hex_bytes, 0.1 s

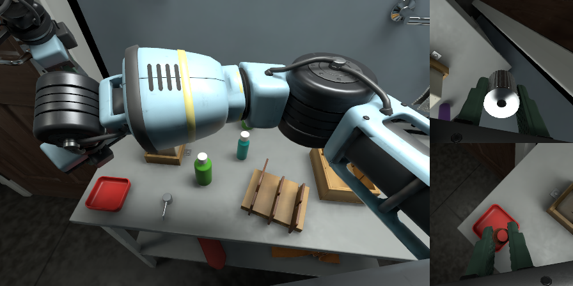R -246 351 262, -36 87 33, 66 -2 75, 17. L -327 274 447, -5 92 39, -48 -36 80, 34. Base. Head -8 50. Camera 523, 0 77 64, 100 0 0

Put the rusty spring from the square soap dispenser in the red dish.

76D7AC8F58318017ABE74800800800800800800FED800800800800800
